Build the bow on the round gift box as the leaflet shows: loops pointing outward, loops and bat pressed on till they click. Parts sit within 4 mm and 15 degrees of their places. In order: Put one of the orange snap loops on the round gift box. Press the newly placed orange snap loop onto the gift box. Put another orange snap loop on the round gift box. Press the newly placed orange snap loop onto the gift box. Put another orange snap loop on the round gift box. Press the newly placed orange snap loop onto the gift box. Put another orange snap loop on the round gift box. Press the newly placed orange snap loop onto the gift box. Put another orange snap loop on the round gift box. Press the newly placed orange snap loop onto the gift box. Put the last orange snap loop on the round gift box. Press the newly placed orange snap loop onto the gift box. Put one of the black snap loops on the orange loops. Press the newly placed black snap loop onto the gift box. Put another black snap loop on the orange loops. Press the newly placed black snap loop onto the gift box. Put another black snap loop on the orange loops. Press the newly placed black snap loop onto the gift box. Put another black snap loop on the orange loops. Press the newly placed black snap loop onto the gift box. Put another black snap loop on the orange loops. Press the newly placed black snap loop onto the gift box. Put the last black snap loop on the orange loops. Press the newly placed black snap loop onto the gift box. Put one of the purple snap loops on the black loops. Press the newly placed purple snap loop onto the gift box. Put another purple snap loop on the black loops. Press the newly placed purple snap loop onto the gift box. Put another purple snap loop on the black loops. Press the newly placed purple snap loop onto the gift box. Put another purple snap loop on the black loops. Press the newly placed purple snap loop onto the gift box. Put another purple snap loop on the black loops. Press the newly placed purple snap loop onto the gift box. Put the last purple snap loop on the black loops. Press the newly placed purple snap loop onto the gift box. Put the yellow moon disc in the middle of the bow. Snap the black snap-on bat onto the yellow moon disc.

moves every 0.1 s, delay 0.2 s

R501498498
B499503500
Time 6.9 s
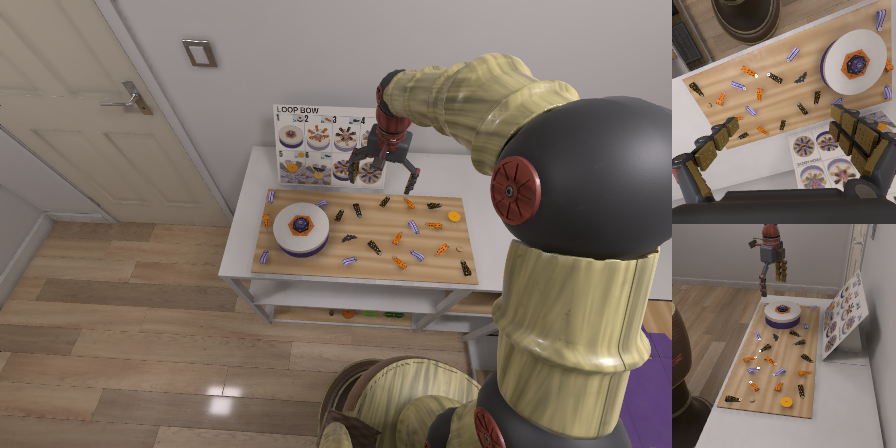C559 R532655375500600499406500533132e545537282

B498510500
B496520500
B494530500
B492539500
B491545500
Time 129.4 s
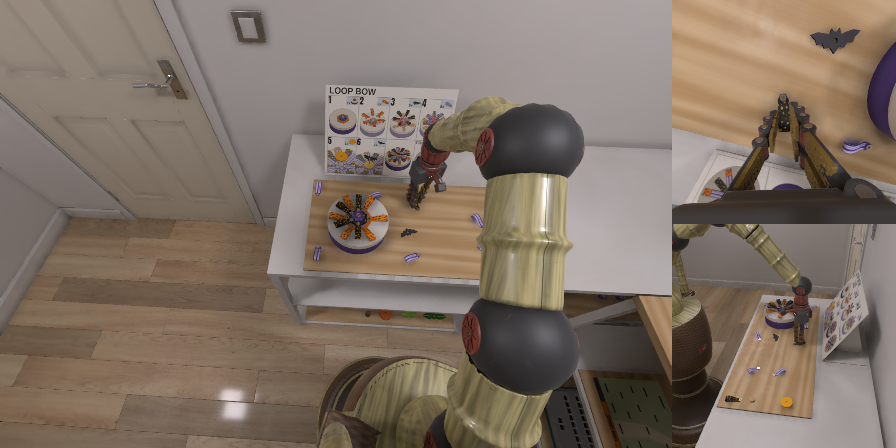C559 R569702396500600500405500470017e561564316

R488466493500516500500
R479463488499528500500
R471463484500536500500
R466466482500538501500
R463470480500539501500
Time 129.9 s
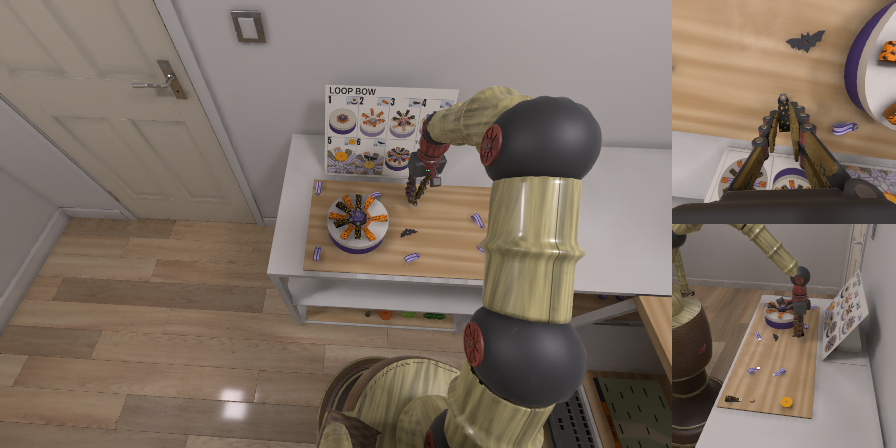C559 R564691393500600500400500491017e558556310

R461473479499539501500
R459477478499539501500
R458482478500539501500
R461494479500537501500
R467506481500533501500
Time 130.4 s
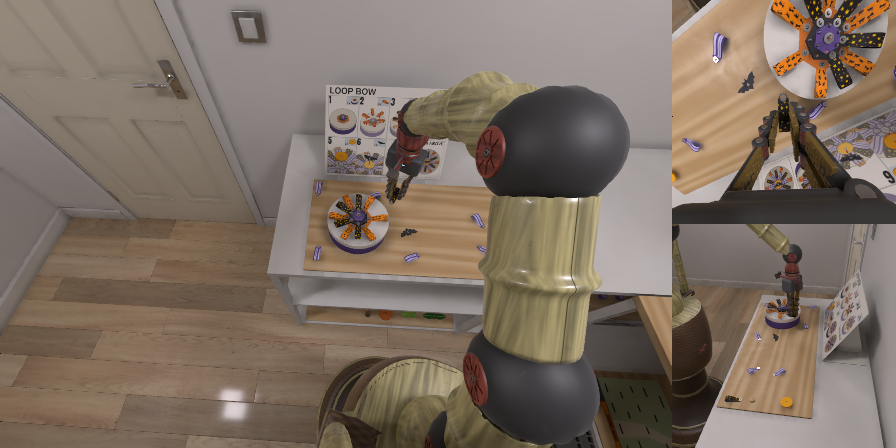C559 R545676384501600500418500557017e549545298

R479516488499523501500
R491517495500512501500
R499512498500505501500
R501505499
R501500498
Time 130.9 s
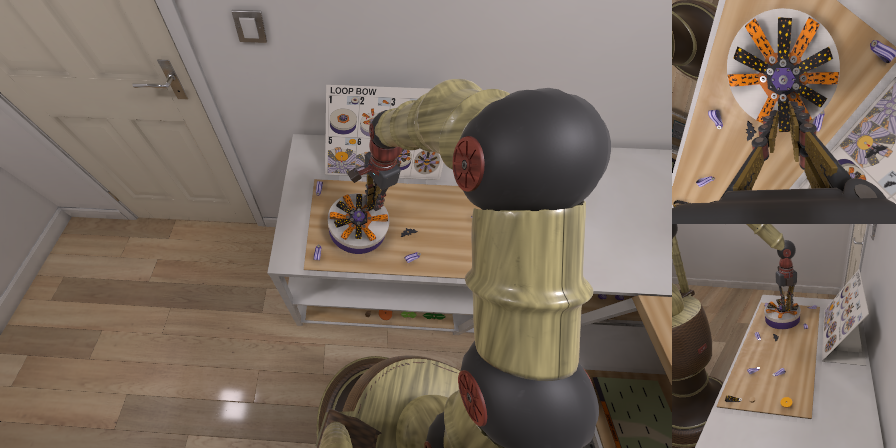C559 R531681377501600500454500589017e543545296

hold
hold
hold
R500501499
R500504499
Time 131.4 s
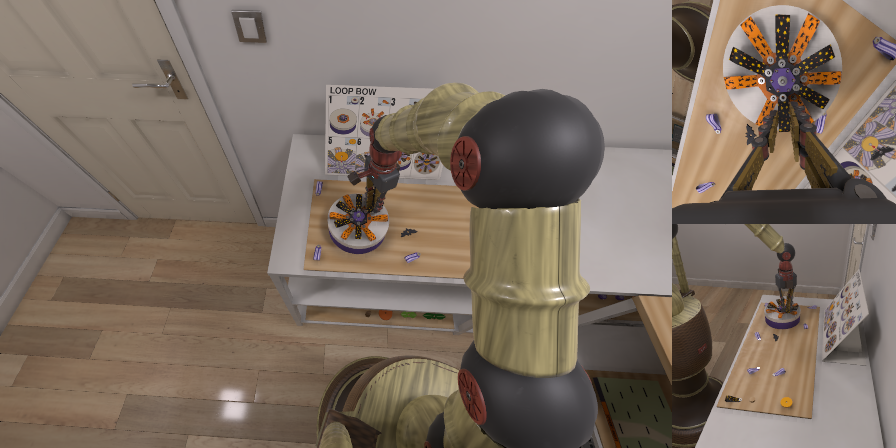C559 R531682377500600500454500589017e543545296

R500507499
R500507499500500500510
R501504499500500500508
hold
hold
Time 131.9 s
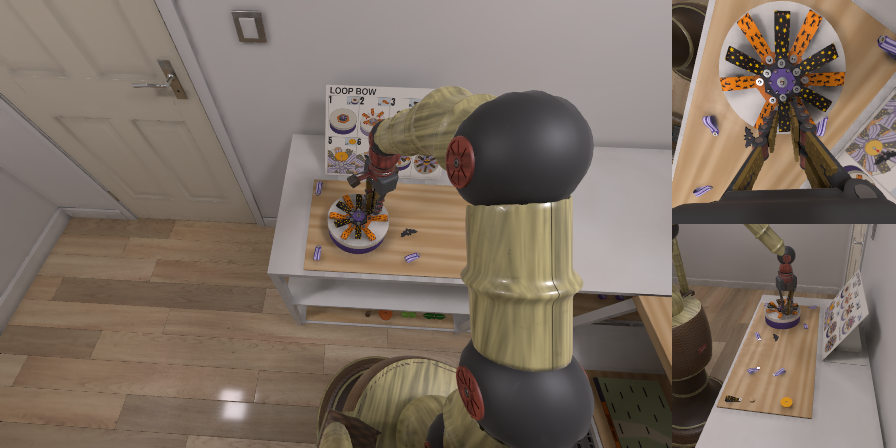C559 R531685377500600500454501589017e543547298

hold
hold
R500497498501500499500
R499488496503500494500
R497480495506500489475
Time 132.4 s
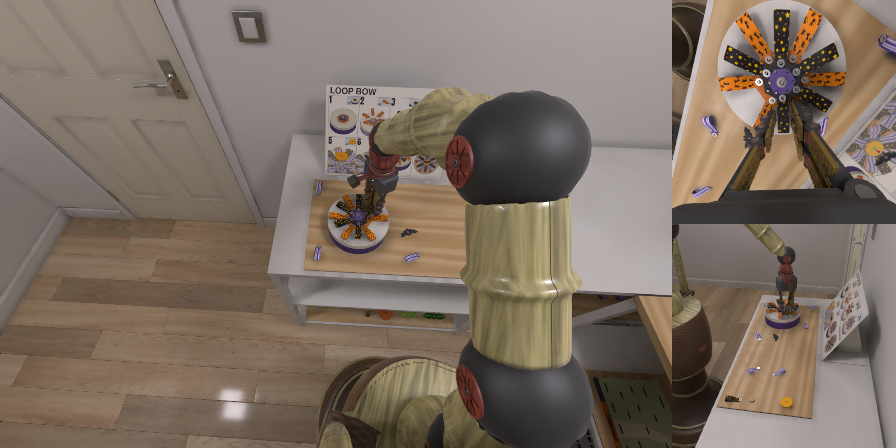C559 R531685377500600500454500589025e543547298

R496479494508500485500
R496486495509500483500
R496495497509500482500
R496501498509500483500
R497505498508500486500
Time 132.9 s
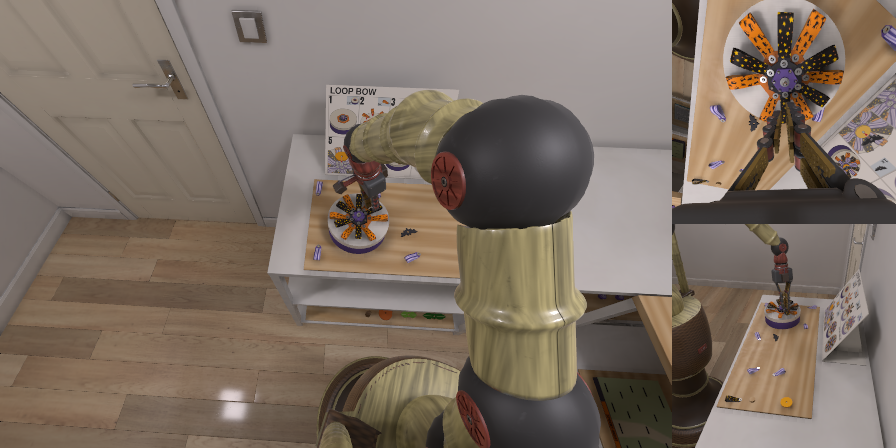C559 R530679375526596513455500589000e535543290

R498506498506500489500
hold
R500501499
hold
hold
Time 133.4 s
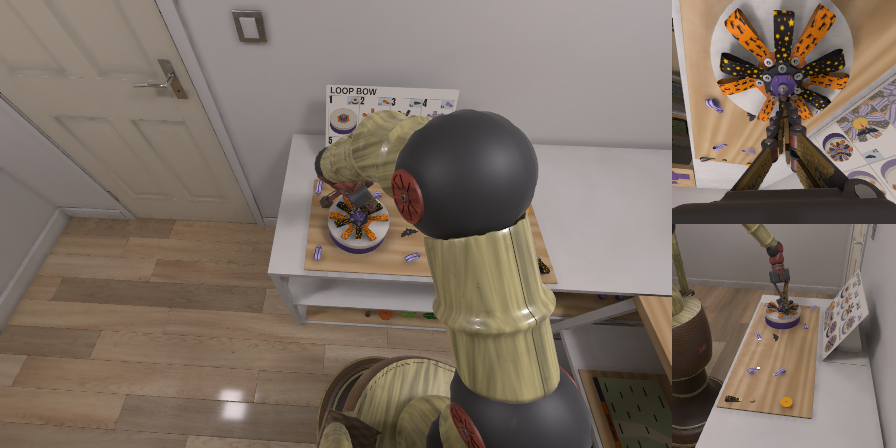C559 R529681375540589521455500589000e529545290

R501502498
R501505498
R502506498
R501504498
R502508496
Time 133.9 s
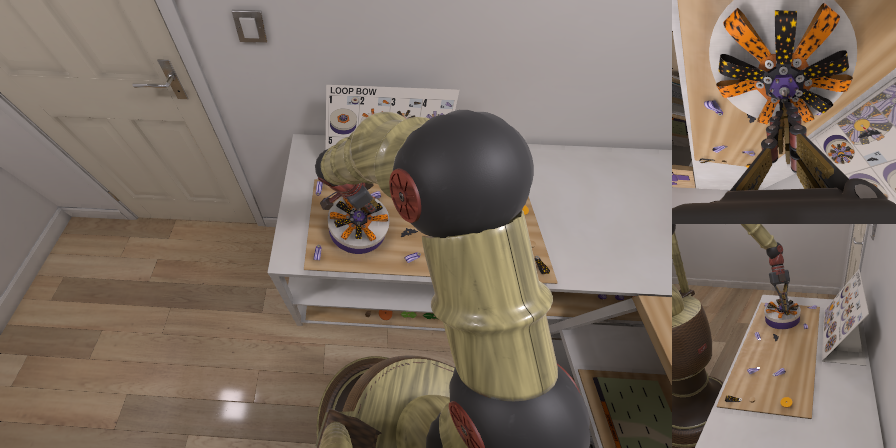C559 R529683375540589521454500589000e529546291

R502513494
R502513494
hold
hold
R502504497498500499532
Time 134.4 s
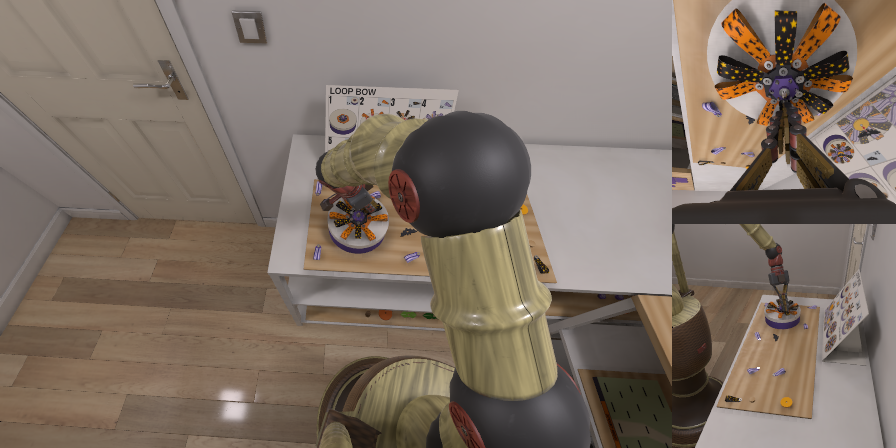C559 R528684376540589522454498589000e528547293

R501495499
R503479499500501500500
R507463497502504502500
R518456492503510504500
R531462488504515507500
